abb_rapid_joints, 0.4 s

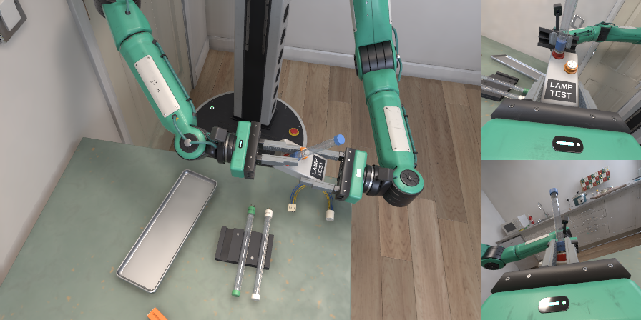R joints 69 -9 -111 42 25 53 -115, 602 297 211, -19 98 4, 96 20 -21, 17. L joints 16 24 11 66 111 -101 102, 566 331 140, 13 -99 4, -96 -12 25, 62. Torso joints 759. Camera 1061 342 824, -55 -19 -82, -35 94 2
T_ROB_R: MoveAbsJ [69.4,-9.1,-111.3,42.2,25.0,52.8,-114.6], vmax, fine, tool0;
T_ROB_R: g_MoveTo 17.3;
T_ROB_L: MoveAbsJ [15.6,23.6,10.5,66.2,111.1,-100.9,101.7], vmax, fine, tool0;
T_ROB_L: g_MoveTo 61.9;
Set_torso [758.6];

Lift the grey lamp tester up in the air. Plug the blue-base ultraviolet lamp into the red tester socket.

T_ROB_R: MoveAbsJ [69.4,-9.2,-112.4,42.3,26.6,52.7,-115.0], vmax, fine, tool0;
T_ROB_R: g_MoveTo 0.0;
T_ROB_L: MoveAbsJ [15.3,23.2,11.0,66.7,111.5,-100.5,101.3], vmax, fine, tool0;
T_ROB_L: g_MoveTo 51.7;
